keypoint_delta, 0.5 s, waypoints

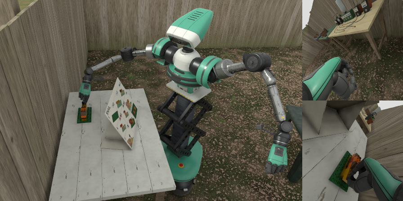R -425 930 1339, -26 96 -5, 19 -1 -98, 3, tips 15 33 124, 16 58 125, 7 45 63, -10 43 56, -22 42 51. L 592 827 696, 1 100 1, 40 -1 92, 0, tips 17 -37 106, 18 -57 108, 6 -43 74, -10 -40 66, -21 -39 59. Base. Camera 1001, 3 55 83, 100 -5 0

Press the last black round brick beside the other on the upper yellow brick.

R497505501506501493505501502t502517494i503484494m500500500r500499500l501499501 L499500500502500504499500495t500499500i500500500m500500500l500500500 B500500500
